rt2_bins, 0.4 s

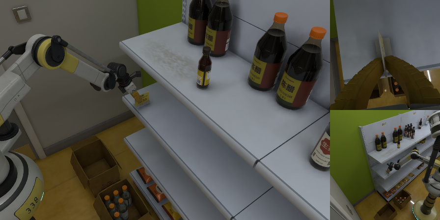R 354 707 958, 29 28 -91, 70 -71 0, 0. Camera 697 -390 1946, -13 72 -68, 98 18 0

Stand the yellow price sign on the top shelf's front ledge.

0 126 126 134 128 128 128 255
